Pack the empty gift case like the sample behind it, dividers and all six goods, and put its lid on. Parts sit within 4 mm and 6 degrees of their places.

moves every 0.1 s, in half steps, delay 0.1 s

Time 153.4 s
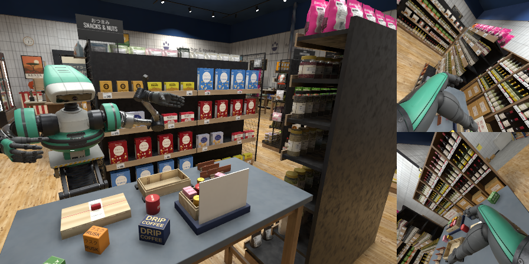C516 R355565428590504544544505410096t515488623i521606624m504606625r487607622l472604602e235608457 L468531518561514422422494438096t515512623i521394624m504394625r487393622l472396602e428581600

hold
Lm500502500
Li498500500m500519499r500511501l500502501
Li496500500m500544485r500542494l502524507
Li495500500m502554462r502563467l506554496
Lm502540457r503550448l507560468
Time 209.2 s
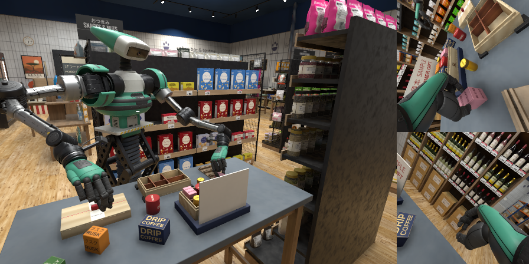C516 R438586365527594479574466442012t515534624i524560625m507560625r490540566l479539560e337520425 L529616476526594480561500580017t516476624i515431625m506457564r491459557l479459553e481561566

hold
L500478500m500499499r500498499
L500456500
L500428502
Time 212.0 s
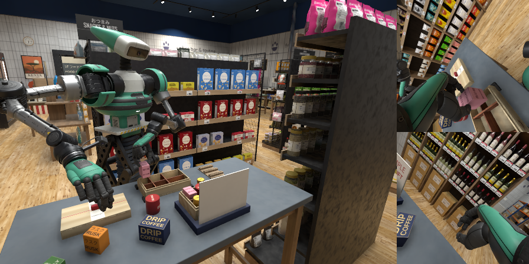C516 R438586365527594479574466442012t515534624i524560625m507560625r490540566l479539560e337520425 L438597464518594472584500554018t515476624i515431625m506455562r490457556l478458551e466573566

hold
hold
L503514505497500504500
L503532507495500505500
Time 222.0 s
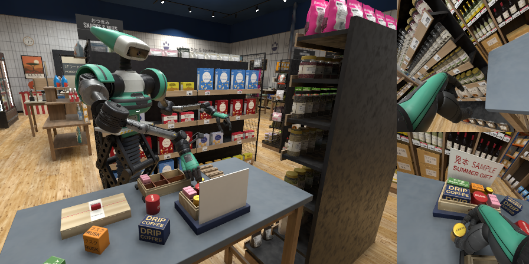C516 R503618462531595507524500403020t515522624i515570625m506544574r490540566l479539560e423538433 L546585577530594484417534545027t515482625i515424626m506457574r490460566l479461559e441559639

Rt502523494i503478493m500500497
Rt502521494m500500497r500500497l501500497
Rt502522494i502478493m500500497r500500497l501501497
Rm500500497r500500497
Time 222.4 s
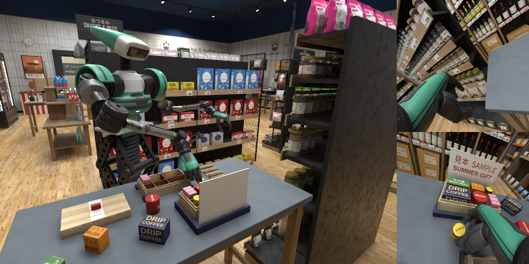C516 R503618462531595507524500403016t515525624i516568625m506544570r490540563l479539556e423538433 L546585577530594484417534545027t515482625i515424626m506457574r490460566l479461559e441559639

Rm500500497r500500497l500500498
R500496500m500500497r500500497l500500498e502492498
R500480500e501484494
R500458500m500500497r500501498l500501498e498480489
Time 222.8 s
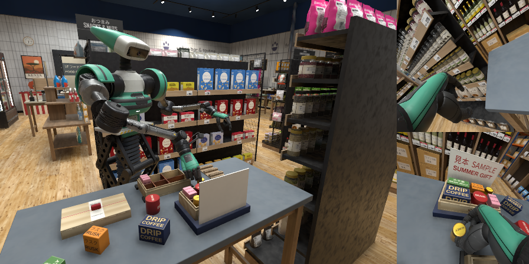C516 R503618462531595508524500403016t515524624i515568625m506544567r490540559l479540553e423536433 L546585577530594484417534545027t515482625i515424626m506457574r490460566l479461559e441559639

R500430500e493468482
R496412499500496500500e489458475 L498500500
R485412495500478500500m500501498r499501499l500501499e465450459
R469428492498458500500e443448448
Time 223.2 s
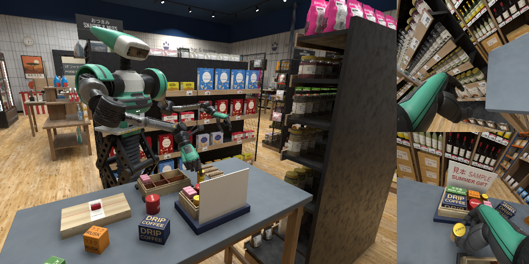C516 R502603462531595508526500403017t515525624i515568625m506544564r491541557l479541552e420529427 L546586577530594484417534545027t515482625i515424626m506457574r490460566l479461559e440559639

R457454490498442500500
R451478488500434500500r500501499l500501500
R450492486500432500500
R452496487500432498500
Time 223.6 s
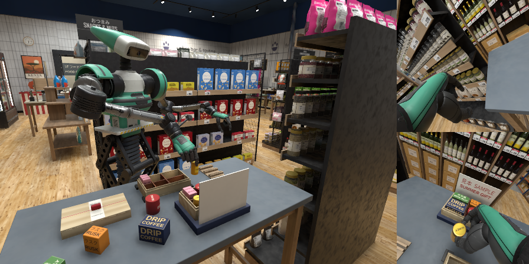C516 R494595460525595520563500422017t515525624i515568625m506545563r490542556l478542551e402521417 L546585577530594484417534545027t515482625i515424626m506457574r490460566l479461559e440559639

R453496489500432498500e411470475
R453496489500430500500
R451496488500430500500
R454496487500434500500
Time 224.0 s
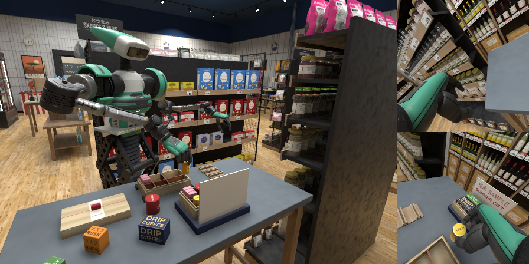C516 R482594458510595530595500467017t515525624i515568625m506545563r490542556l478542551e385515413 L546586577530594484417534545027t515482625i515424626m506457574r490460566l479461559e440559639

R462496488500442498500e476454497
R470496488500452498500
R476496487498458500500e491472502
R474498489498458500500e484506499
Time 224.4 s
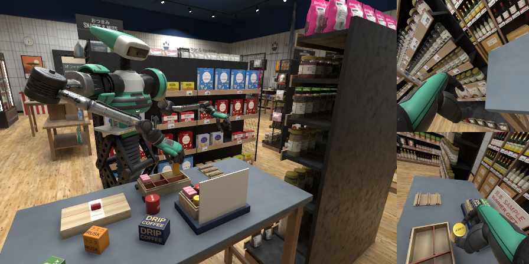C516 R475594456500595532600500500017t515524624i515568625m506545563r490542556l478542551e381508412 L546585577530594484417534545027t515482625i515424626m506457574r490460566l479461559e440559639

R471498490498454500500e476530499
R467500492500450500500e476538499
R461496492500442500500e485534501
R457496492498434500500e502516500
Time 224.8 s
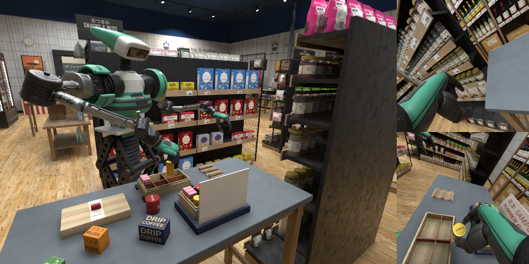C516 R468593455489595530594500534017t515525624i515568625m506545563r490542556l478542551e376514412 L546585577530594484417534544027t515482625i515424626m506457574r490460566l479461559e440559639

R454498493498432500500
R454500493498432502500
R453496493498430502500t501522494r500501500
R453498493498430502500
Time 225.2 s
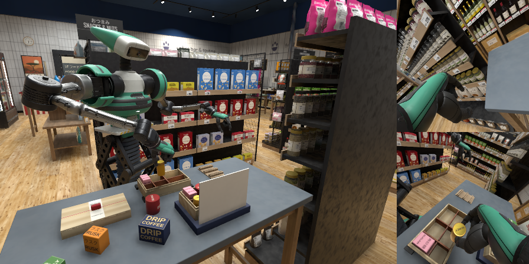C516 R458592453477595521568500574017t515525624i515568625m506545563r490542556l478542551e379516412 L546585577530594484417534544027t515482625i515424626m506457574r490460566l479461559e441559639

R453502493500432502500
R456508494500436502500e530500502
R468522496498456502500e530498502
R484532497498476502500e522506502
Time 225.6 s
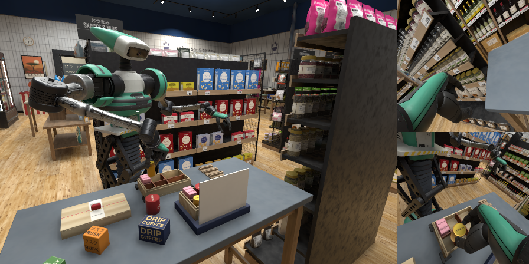C516 R448593451470595510528499596017t514525624i515568625m506545563r490543556l478542551e384516412 L546585577530594484417534545027t515482625i515424626m506457574r490460566l479461559e441559639

R494526499e516508501
R498510500e506502501
hold
hold
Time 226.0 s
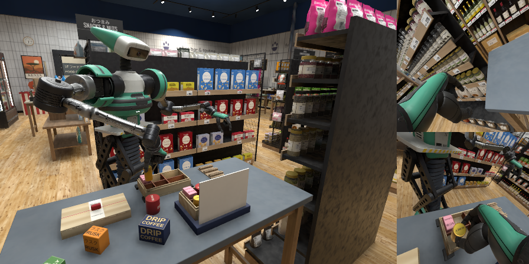C516 R447597451469595507522500598017t514525624i515568625m506545563r490543556l478542551e386517413 L546585577530594484417534545027t515482625i515424626m506457574r490460566l479461559e441559639

R500500500
hold
hold
hold
R506510501501498506500
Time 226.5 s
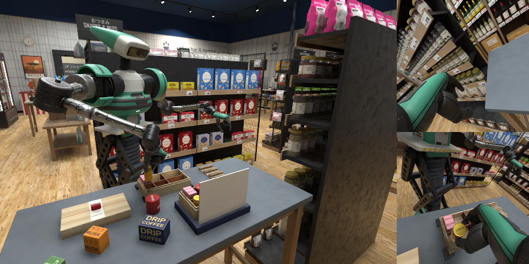C516 R447597451469595507522500598017t514525624i515568625m506545563r490543556l478542551e386517413 L546586577530594484417534545027t515482625i515424626m506457574r490460566l479461559e440559639

R510522500502498511500
R510534500
R506540499499500504500
R502546500500500502500
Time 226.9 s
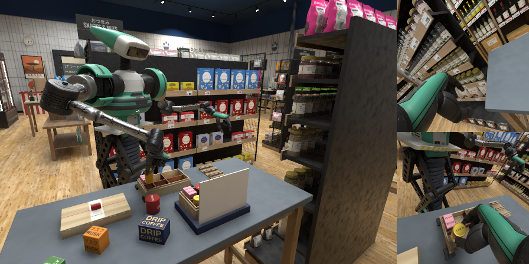C516 R448603451464593508521500598017t514525624i515568625m506545563r490543556l478542551e392520414 L546586577530594484417534545027t515482625i515424626m506457574r490460566l479461559e440559639

R500548500
R500546500
R500538500
R500528500
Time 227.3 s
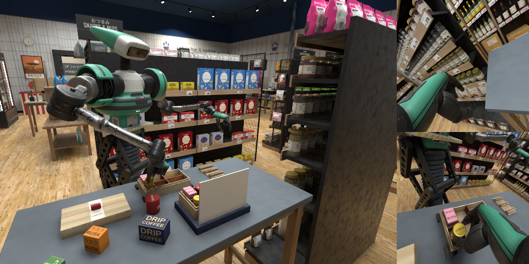C516 R448612451463593508521500598017t514525624i515568625m506545563r490543556l478542551e395525415 L546585577530594484417534545027t515482625i515424626m506457574r490460566l479461559e440559639

R500520500e512504502
R500510500
hold
hold
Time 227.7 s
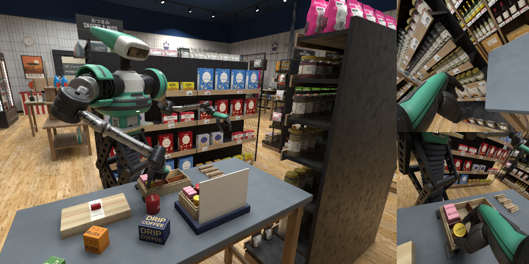C516 R448616451463593508521500598017t514525624i515568625m506545563r490543556l478542551e397525416 L546586577530594484417534545027t515482625i515424626m506457574r490460566l479461559e441559639

hold
hold
R500500500
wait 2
Rt502517496i503484496
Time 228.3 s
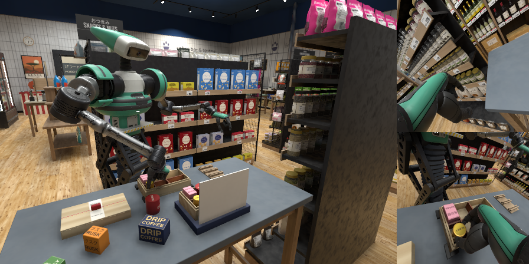C516 R448616451463593508521500598017t514525624i515568625m506545563r490543556l478542551e397525416 L546585577530594484417534545027t515482625i515424626m506457574r490460566l479461559e441559639

Rt501506499i501495499
Rt500499500i500501500
Rt500499500
Rt500498500i500501500
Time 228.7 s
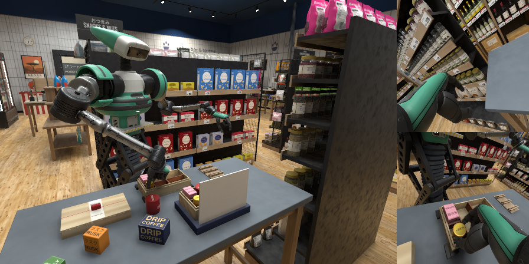C516 R448616451463593508521500598019t514523624i515571625m506545563r490543556l478542551e397525416 L546585577530594484417534545027t515482625i515424626m506457574r490460566l479461559e441559639

Rt500497500i500501500
Rt500494500i500504500m500500502r500499501l500499501
Rt500494500i500505500m500499506r500500503l500500503
Rt500494500i500503500m500498507r500498506l500499504
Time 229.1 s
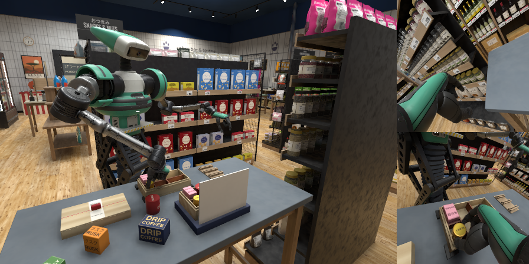C516 R448616451463593508521500598025t514519624i515574625m506544565r490542558l478542552e397525416 L546585577530594484417534545027t515482625i515424626m506457574r490460566l479461559e441559639

Rm500499507r500499503l501498506
R500496500t500499500m500500505r500497504
R500478500t500501500m500501504r500498503l500500502
R500458498t500499500i500504500r500499503l500500502
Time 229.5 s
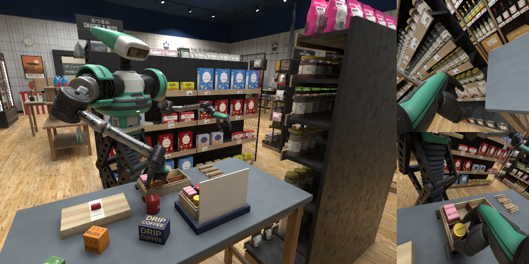C516 R448614451463593508521500598028t514516624i515575625m506543573r490539563l478540558e396524415 L546586577530594484417534545027t515482625i515424626m506457574r490460566l479461559e441559639

R503436486496500491500t500493500i500509500r500500502
R504426470491498482500t500488500i500513500
R511438441483498464500r500501501l501499501
R516462418477498451500t501494500r500501501e424472491
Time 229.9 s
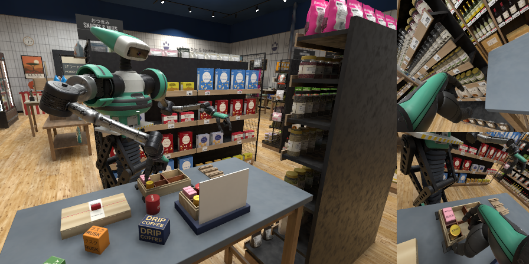C516 R451601442482598499521505598046t514505624i515588625m506544574r490540565l479539560e386518413 L546586577530594484417534545027t515482625i515424626m506457574r490460566l479461559e441559639

R519480404476498446500
R521488400479498449500
R524500397483498454500
R527508395487498461500
